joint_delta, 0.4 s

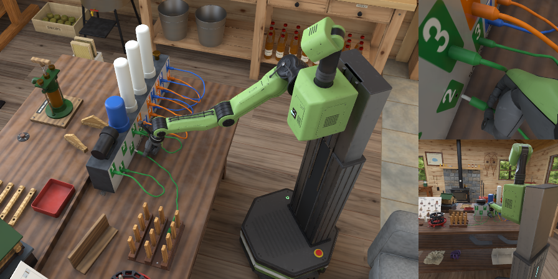R joints 42 11 50 -78 132, 682 -299 822, 63 27 -73, -45 -64 -62, 0, tips 16 37 106, 19 53 108, 7 45 63, -11 44 56. Torso joints 726. Base. Camera 801 911 2345, -22 -61 -76, -94 34 0

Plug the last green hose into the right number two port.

R533505435532491500t502508496i501493496m500499501r500500500
